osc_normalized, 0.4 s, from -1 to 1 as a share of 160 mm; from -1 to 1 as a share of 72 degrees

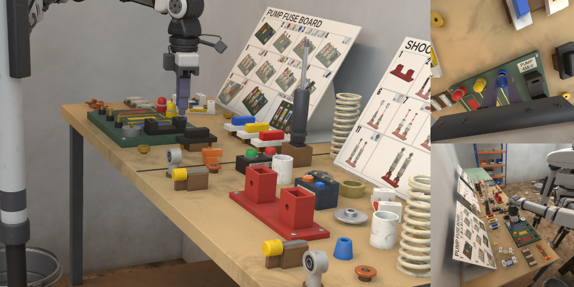R 558 -245 838, 1 -1 -100, -69 -73 0, 21. Base. Camera -802 -1135 1208, 83 48 -28, 52 -85 6

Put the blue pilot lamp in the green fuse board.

[0.000, 0.000, -0.082, 0.000, 0.000, 0.000, 1.00, 0.000, 0.000, 0.000]
